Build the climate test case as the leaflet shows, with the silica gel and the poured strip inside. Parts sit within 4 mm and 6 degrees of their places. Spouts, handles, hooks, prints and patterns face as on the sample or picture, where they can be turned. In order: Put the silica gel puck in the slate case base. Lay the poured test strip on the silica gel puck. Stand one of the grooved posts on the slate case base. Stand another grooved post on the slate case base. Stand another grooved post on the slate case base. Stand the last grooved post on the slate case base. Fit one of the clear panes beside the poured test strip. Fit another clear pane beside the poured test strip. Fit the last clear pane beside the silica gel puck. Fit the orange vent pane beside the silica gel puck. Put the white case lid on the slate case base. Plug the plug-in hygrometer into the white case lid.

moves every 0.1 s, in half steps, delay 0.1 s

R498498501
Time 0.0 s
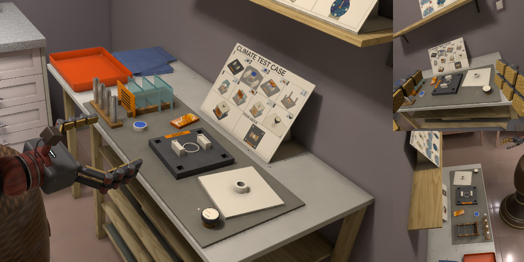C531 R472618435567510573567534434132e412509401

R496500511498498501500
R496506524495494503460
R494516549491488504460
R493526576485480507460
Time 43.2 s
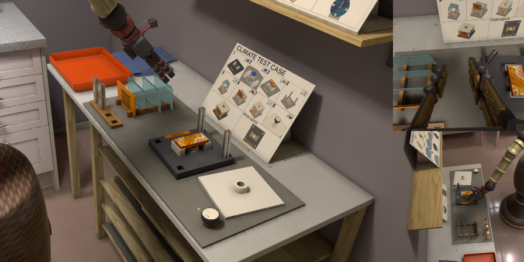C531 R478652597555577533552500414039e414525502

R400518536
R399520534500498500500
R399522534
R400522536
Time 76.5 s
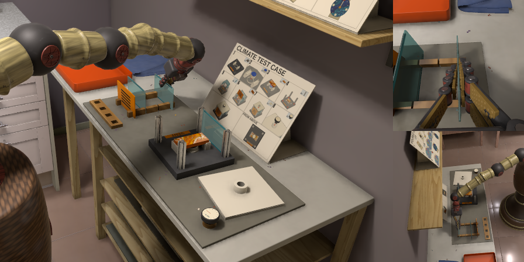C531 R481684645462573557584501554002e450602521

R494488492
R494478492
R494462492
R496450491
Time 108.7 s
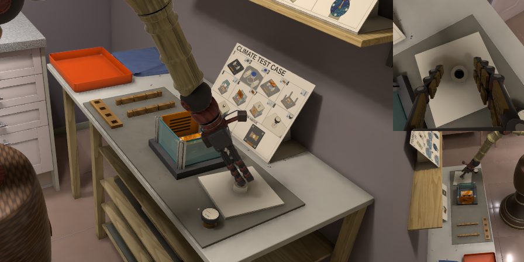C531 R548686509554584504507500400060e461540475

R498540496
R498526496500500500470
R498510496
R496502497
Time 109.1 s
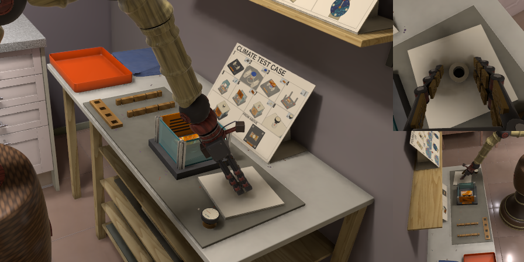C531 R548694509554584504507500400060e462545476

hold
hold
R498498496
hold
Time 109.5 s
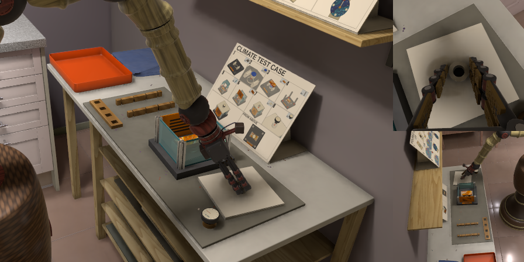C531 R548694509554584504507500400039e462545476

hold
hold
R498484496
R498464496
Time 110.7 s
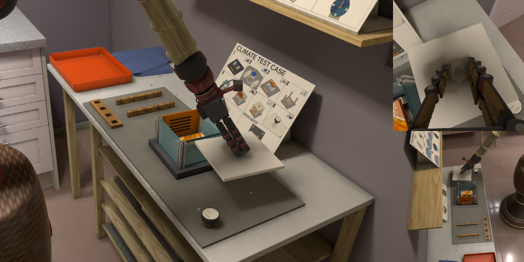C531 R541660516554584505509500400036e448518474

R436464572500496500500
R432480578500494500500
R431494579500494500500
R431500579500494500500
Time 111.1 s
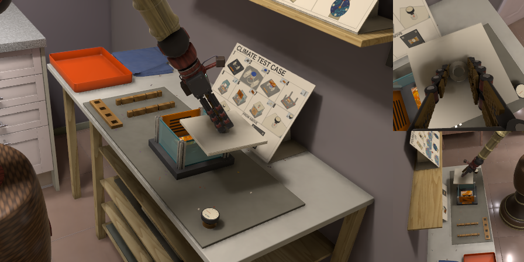C531 R528654532554584507512500401036e439515481

R433508575500494500500
R438512571500494500500
R447516558
R460518543503496501500
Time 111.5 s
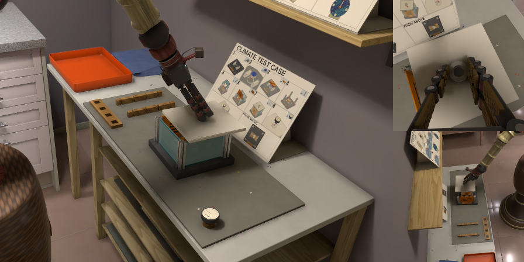C531 R514657549554584508516499401036e434518490

R476520524
R487516510
R494508501
hold
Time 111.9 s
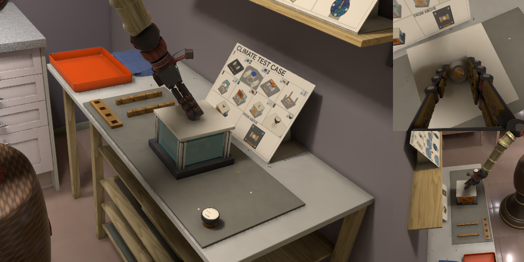C531 R510661554554584509517500402036e433520493

hold
R498502496
R498508496
R498510496
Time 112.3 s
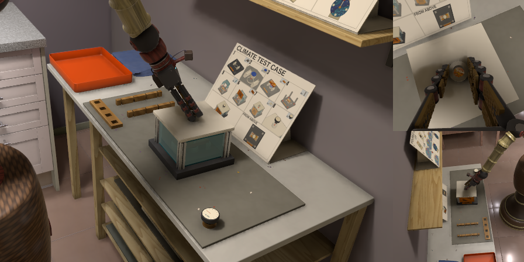C531 R510663554554584509517500402036e434521493

R499508498
R498508496
R498508496
hold
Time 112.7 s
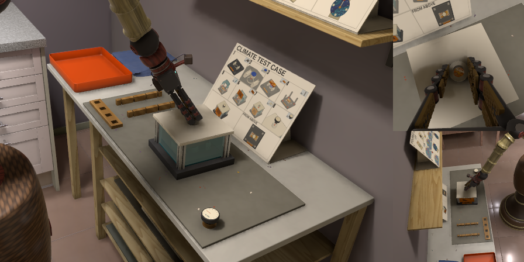C531 R510665554554584509517500402036e435523494

hold
hold
hold
R498498496500500500520
hold
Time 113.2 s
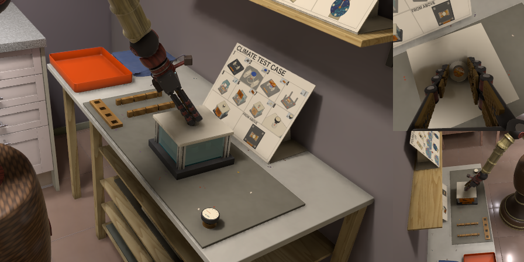C531 R510665554554584509517500402036e435523495

hold
hold
R499496498
hold
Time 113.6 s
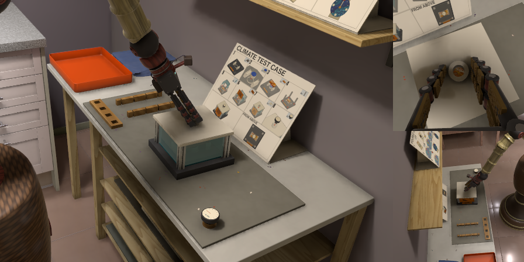C531 R510666554554584509517500402057e435523495

hold
hold
R500482496
R499468494500498500500
R501460482501494502500
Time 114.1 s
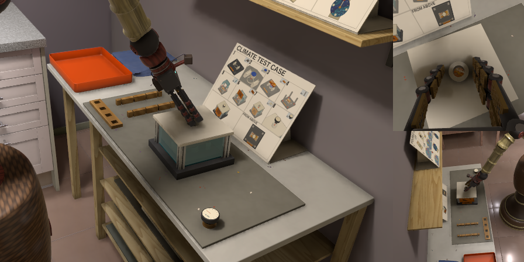C531 R510663554554584510518500402056e434521493

R504464465500488504513
R510474445499480507500
R515486429497472508500
R516498415495468509500
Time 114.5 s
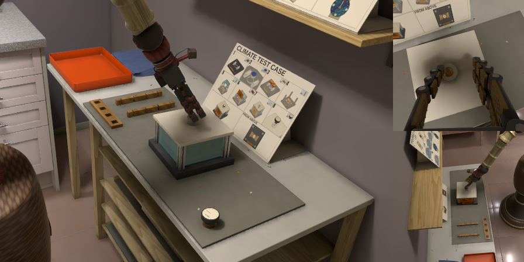C531 R512657544548586516532500405056e435514483

R516506411495466509500
R515514409497464508500
R516518407498464505500
R515522405497464504500
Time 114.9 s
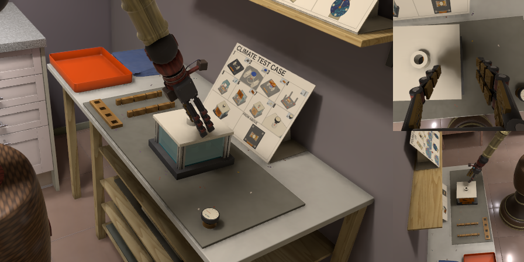C531 R516660525538589526555500417069e442510471

R513524406498464501500
R514526407502464499500
R514526407503464496500
R514528407505464496500
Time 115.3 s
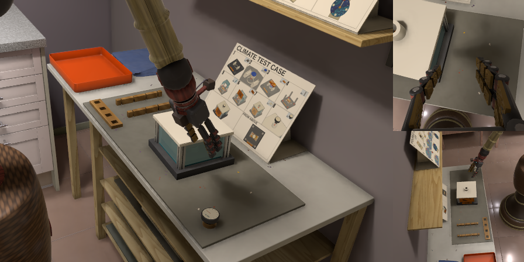C531 R519665506530588536575501434069e451512459

R516526411506466495500
R516530411510466493500
R517530413512466492500
R514534416513468494500
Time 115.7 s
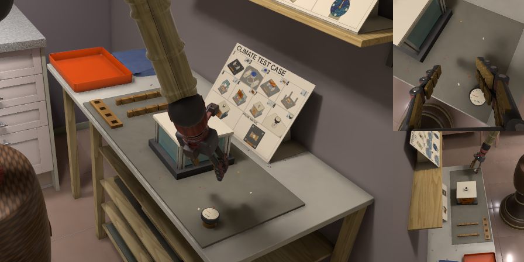C531 R523672488523584549590501456069e461519444

R514534425511470495500
R511534438511476495500
R506532451509482496500
R501528469505488497500
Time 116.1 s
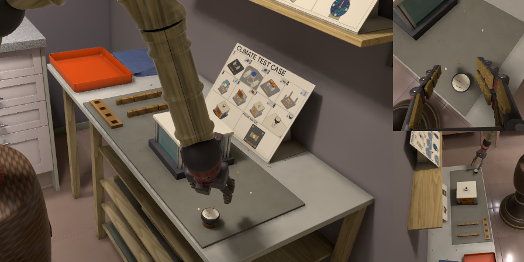C531 R526680474516579560596501474069e472529431

R500520487502494499500
R498510496
R498502501
hold
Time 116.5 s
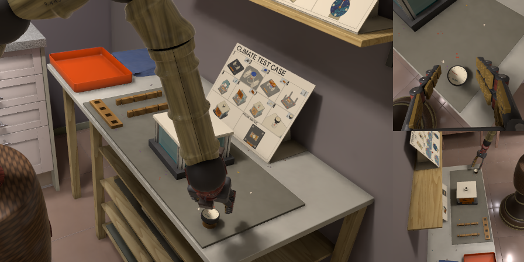C531 R526683472514578561597501477069e474532429

hold
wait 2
R496496502
R495496504
hold
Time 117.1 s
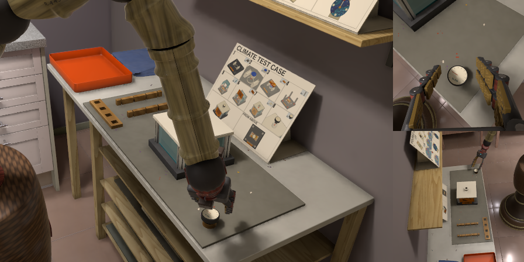C531 R526683472514578561597501476069e474532430

hold
hold
R496508500
R494520501
R492536502
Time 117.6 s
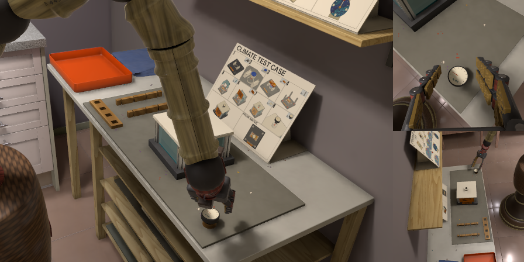C531 R526685472514578561597501476069e475534430

R496544500
R496540500
R496526500500500500470
R498510501
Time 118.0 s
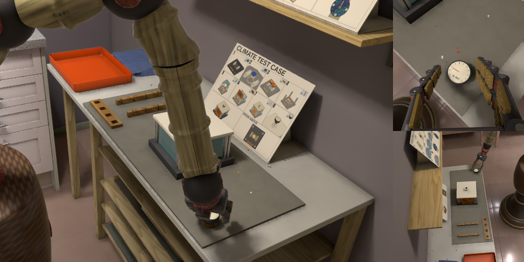C531 R525693472514578561597501476069e479540430

R498502501
hold
hold
hold
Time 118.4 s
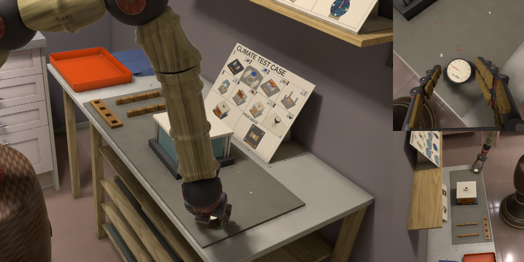C531 R525695472514578561597501476064e479541430

hold
hold
hold
R496472500
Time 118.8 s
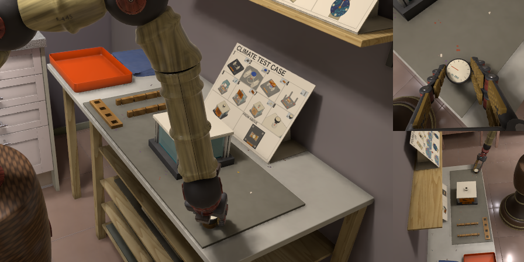C531 R525695472514578561597501476048e479541430

R496444502
R494416507497504499500
R494404516496510502500
R493402532495518503500
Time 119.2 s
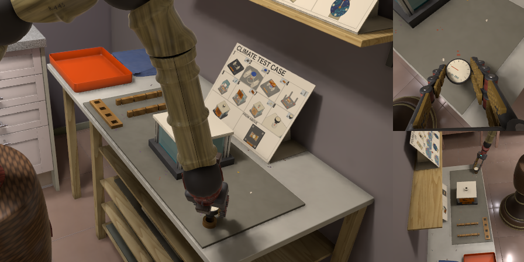C531 R525682473516579560597500474047e471528432

R491410546495526503500
R488426554493532503500
R487442557493534503500
R489456556493534503500
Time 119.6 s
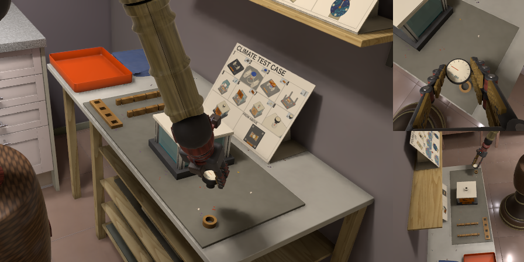C531 R523665482525582551589501455047e456514441

R488464554494536505500
R488468554495536504500
R487472557497536504500
R489476556497534504500
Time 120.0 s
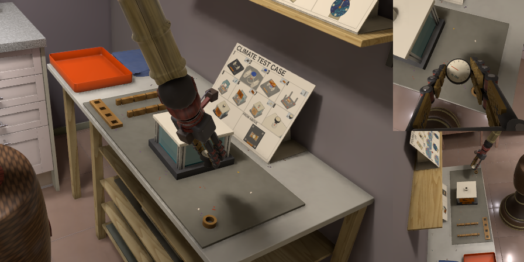C531 R521658494535585539574501433047e445508451

R489482556497534504500
R489482556497536504500
R486486555499536503500
R486486555500536500500
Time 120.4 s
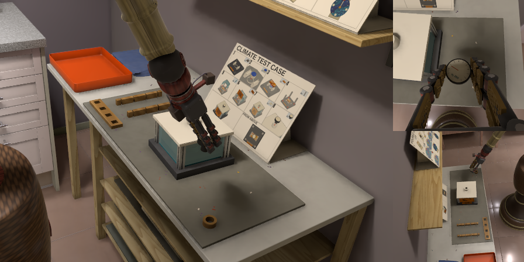C531 R519655507541587527554501416047e437508459

R485488553500536500500
R488488554502536499500
R490490553502536499500
R490492555501536497500
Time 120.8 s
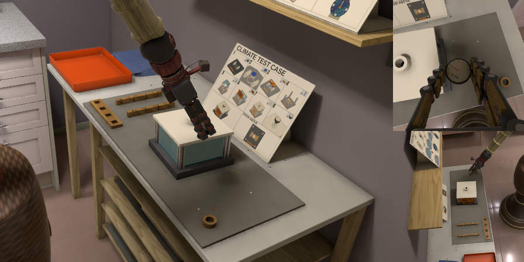C531 R516653519547587515529501404047e430513466

R489492556501536497500
R488496554502536495500
R489494552501534493500
R489494552501534493500
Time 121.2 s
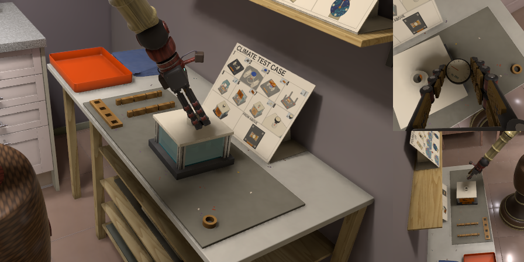C531 R514653530551586503506500400047e428518473

R490496553501536493500
R490498553498536492500
R490498553498534492500
R488498550498534492500
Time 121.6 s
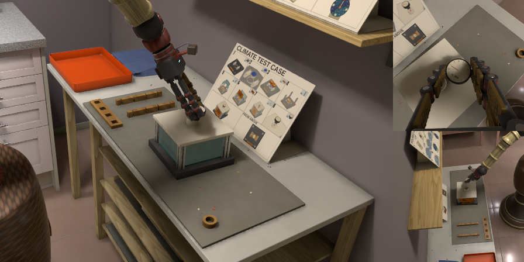C531 R512652543554583486476500403047e428527488

R488500545498532492500
R489504538498526492500
R492510530499520494500
R495514518500514496500
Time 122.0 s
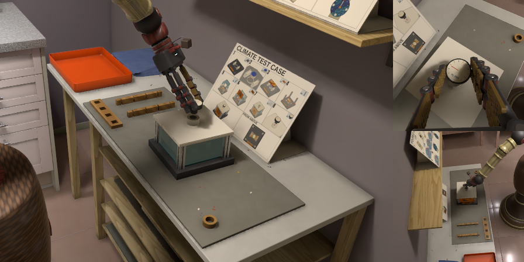C531 R510654553554579473456500410047e429535499

R497514508499508498500
R498508501
R499500498
hold
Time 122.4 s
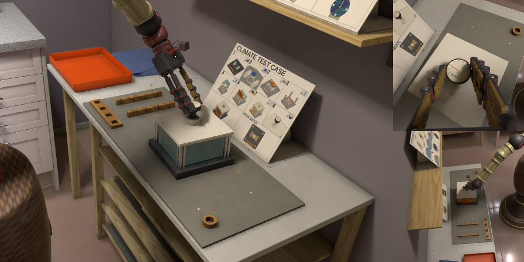C531 R509657555554579470451500413047e429538502

hold
hold
hold
R500496496
R502496495
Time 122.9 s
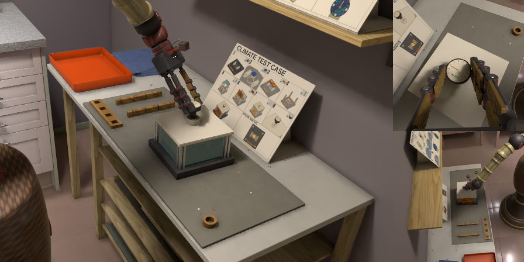C531 R509657555554579470451500413047e429538502

hold
hold
hold
R499500494
R501506493499502498500
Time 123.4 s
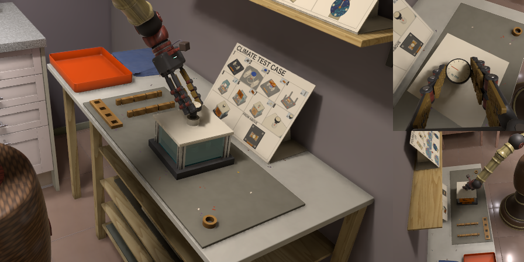C531 R510657555554579470451500413047e430538502

R501510493
R498510496
R498510496
R498508496
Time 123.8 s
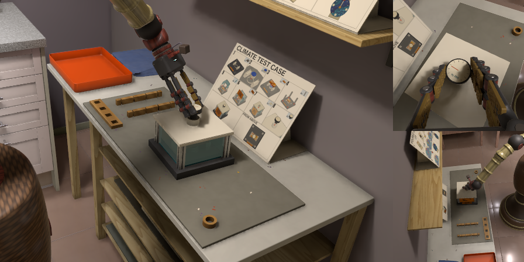C531 R510660554554578469451500413047e430540503

R498510496
R498512496
hold
hold
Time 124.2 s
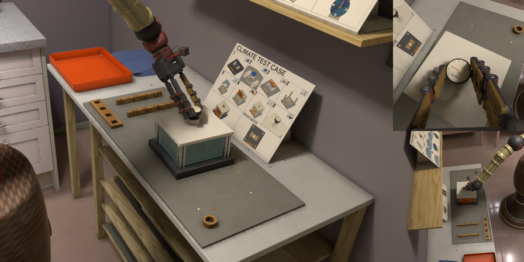C531 R510661554554578469450500413047e430541504

hold
R500506496
R500512496
R500514496
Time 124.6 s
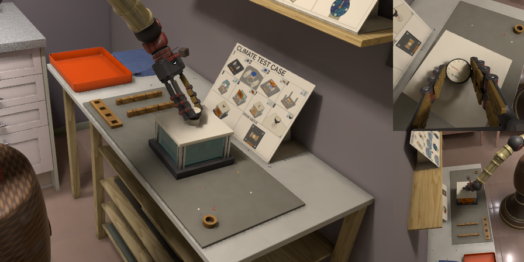C531 R510662554554578469450500413047e431542504

R499514494
R499514494
R499514494
R499514494
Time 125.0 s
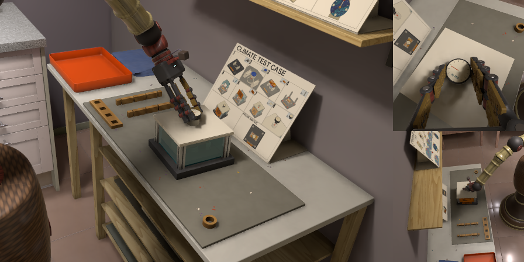C531 R510665554554578469450500413047e431543505

R499514494
hold
hold
R500504496
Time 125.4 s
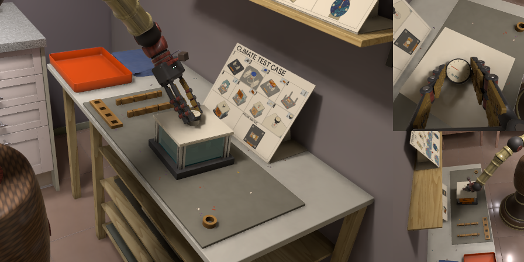C531 R510665554555578469450500413047e431544505

R500498496501500502518
R500496496
hold
hold
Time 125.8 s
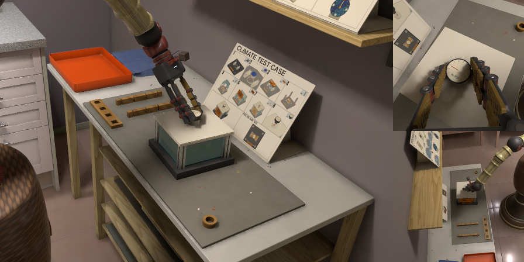C531 R510665554554578469450500413048e431543504

hold
hold
hold
hold
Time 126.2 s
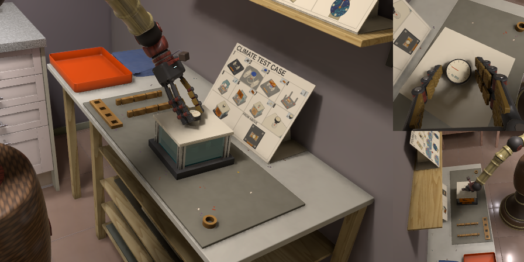C531 R510665554554578469450500413065e431543504

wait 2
R498482496
R495464498
R483440506
R469426514
R452418525
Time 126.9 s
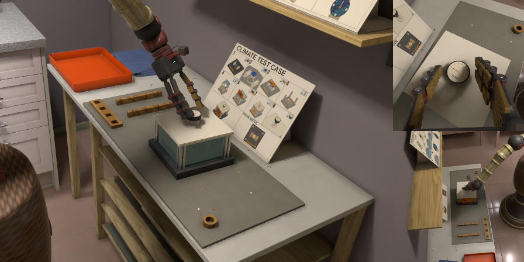C531 R508656555554578470451500413065e428536502

R439422530
R432432534
R434440533
R443454529
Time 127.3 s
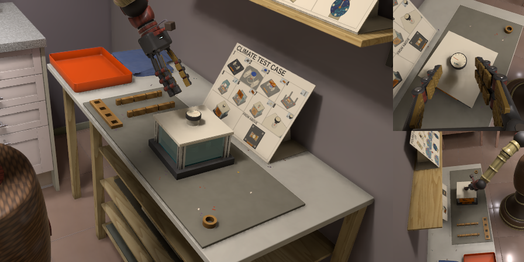C531 R495641562554578470451500413065e419530501

R453468522
R469486514
R483498506
R494504501
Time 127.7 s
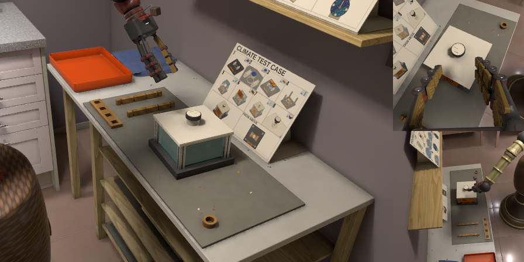C531 R486636567554578469451500413065e416529503

hold
hold
hold
hold
R498496496
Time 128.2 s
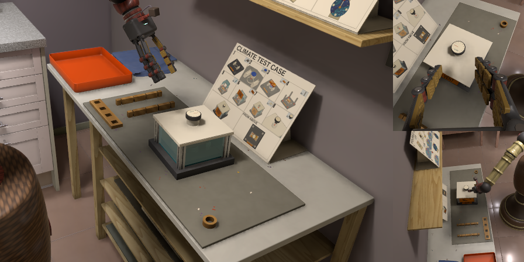C531 R486637568554578469451500413065e416529503

R498496496
hold
R497496495
hold
R498496496
hold
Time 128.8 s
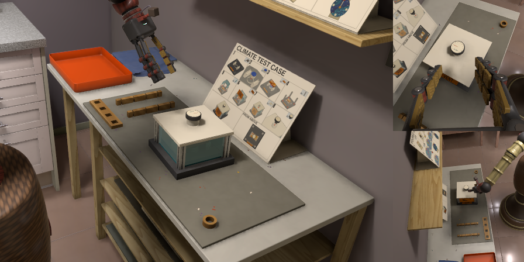C531 R485637567554578469451500413065e415529502

hold
hold
hold
hold
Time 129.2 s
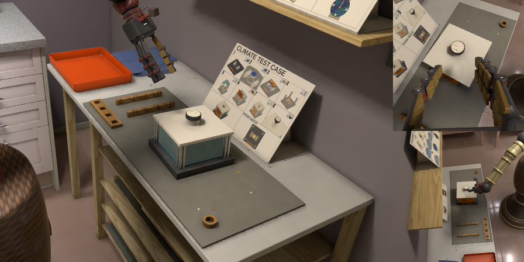C531 R486637567554578469451500413065e416529503

hold
hold
hold
hold
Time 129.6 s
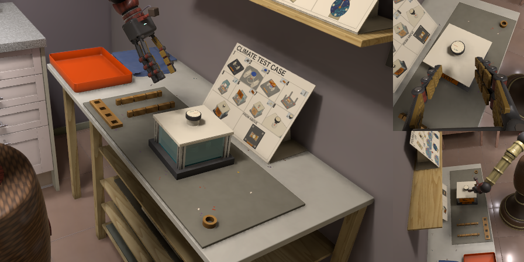C531 R485637567554578469451500413065e415529503

done
